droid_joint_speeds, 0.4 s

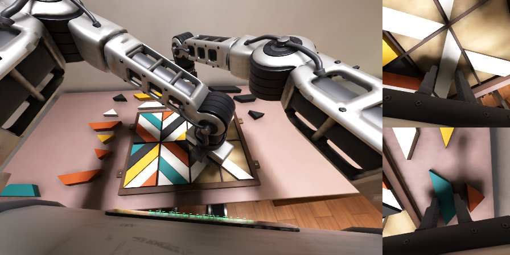R joints 88 -15 -110 32 -75 78 -50, 546 58 26, 0 0 -100, 100 9 0, 30. L joints 98 6 -109 119 -91 70 75, 264 -26 34, 0 0 -100, -60 -80 0, 37. Torso joints 351. Base. Head 4 55. Camera 112 5 413, 57 4 -82, 7 -100 0

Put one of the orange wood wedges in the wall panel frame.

[0.24, 0.19, 0.08, 0.38, 0.04, 0.10, 0.07, 0.82, 0.16, 0.25, 0.15, 0.18, 0.19, 0.11, -0.19, 0.59, 0.000, 0.000, 0.000, 0.000, 0.00, 0.00]
